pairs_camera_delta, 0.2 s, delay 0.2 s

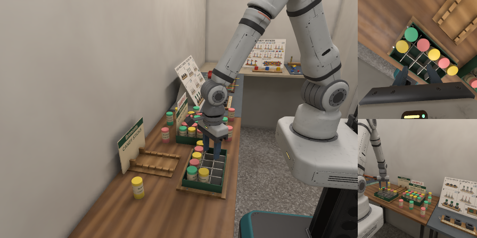R 115 117 769, 3 89 45, -49 -38 78, 50. Base. Camera 569, -4 -89 -45

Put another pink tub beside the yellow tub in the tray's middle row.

position x=+47 y=-42 z=+84 rotation rx=+0.0 ry=+0.2 rz=-0.4 | base forward=+0 left=+0 turn_left=+0.0
